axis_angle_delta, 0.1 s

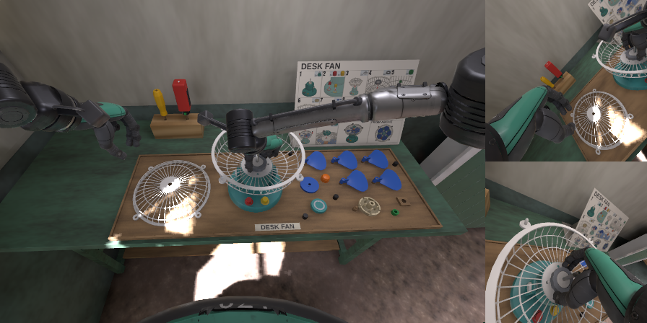R 469 -39 978, 1 0 -100, 85 -53 1, 51, tips 17 13 125, 24 79 125, 6 80 125, -10 41 58, -22 40 52. L 410 255 1090, 0 0 -100, -98 22 0, 23, tips 15 -28 124, 24 -66 125, 7 -65 126, -10 -40 66, -21 -39 60. Base. Head 0 49. Camera 88 1 1426, 64 0 -77, 0 -100 0

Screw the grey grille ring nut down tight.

right position: -0.1 -0.1 0.0; rotation: 0.00 0.02 1.00 30.0; gripper: 5.5; thumb: -0.1 -0.2 0.0; index: 0.0 0.3 0.0; middle: 0.0 0.3 0.0; ring: 0.0 0.0 -0.1; little: 0.0 0.0 0.0
left position: 0.0 -0.1 0.0; rotation: 0.98 -0.20 0.09 0.1; gripper: 2.2; thumb: 0.0 0.0 0.0; middle: 0.0 0.0 0.0; ring: 0.0 -0.1 0.0; little: 0.0 0.0 -0.1
base: 0.0 0.0 0.0
head: 0.0 -0.1
